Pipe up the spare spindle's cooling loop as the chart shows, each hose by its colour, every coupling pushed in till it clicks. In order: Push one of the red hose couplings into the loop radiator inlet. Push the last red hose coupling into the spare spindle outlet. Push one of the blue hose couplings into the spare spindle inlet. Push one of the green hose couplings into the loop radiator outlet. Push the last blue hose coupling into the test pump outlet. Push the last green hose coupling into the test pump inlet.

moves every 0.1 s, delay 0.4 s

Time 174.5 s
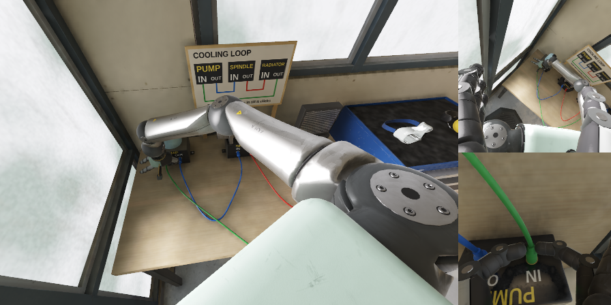C549 R430668379486593535403493478009t500481629i523602630m500507631r477602630e506567342 L439485225470562573570462561126t500576645i523426647m500426647r477426647e451504126 E464549

Ri500493504m500488492r500494505
Rt500509496i500493504m500487492
Ri500493504
Ri500493504m500486491r500497502
Rt500510495i500493504r500497502
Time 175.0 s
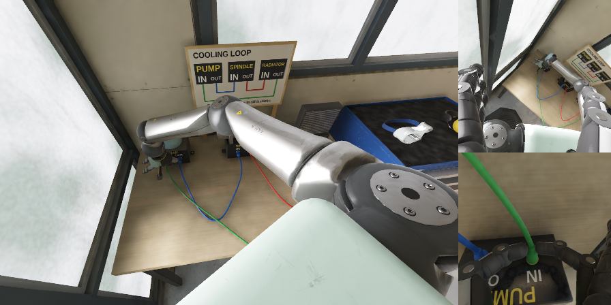C549 R430668379486593535403493478008t500482629i523592638m500508631r477593638e506567342 L439485225470562573570462561126t500576645i523426647m500426647r477426647e451504126 E464549

Ri500493504
Ri500495503m500485490
Rt500510494
Rt500511494m500484489
hold
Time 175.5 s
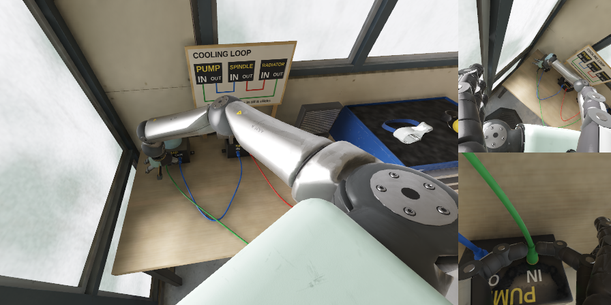C549 R430668379486593535403493478008t500483629i523581644m500508631r477587641e506567342 L439485225470562573570462561126t500576645i523426647m500426647r477426647e451504126 E464549

Ri500500499m500483488
R501499501t500512493
R501499503
R500498505t500513493i500499500m500481487
R500498506t500514491m500479485
R500497507t500514491m500479484
R500497509
R500496510i500501500
